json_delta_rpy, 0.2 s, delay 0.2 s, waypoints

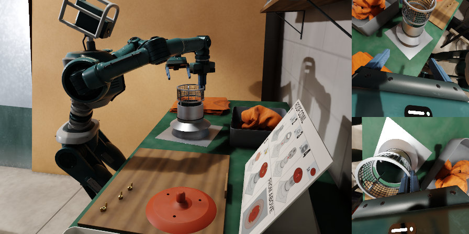R 537 -44 1037, 0 0 -100, 95 32 0, 4. L 442 172 1056, 11 -71 -69, -99 -15 1, 104. Base. Camera 362 -1238 1311, 4 94 -33, 100 -5 -3

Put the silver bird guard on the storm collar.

{"right": {"position": {"x": -0.7, "y": 0.3, "z": -16.0}, "rotation": {"roll": -0.6, "pitch": 0.2, "yaw": 0.0}, "grip": 0.00}, "left": {"position": {"x": 0.2, "y": 0.1, "z": -0.2}, "rotation": {"roll": 0.1, "pitch": 0.1, "yaw": -0.4}}, "base": {"forward": -0.2, "left": -0.2, "turn_left": 0.0}}
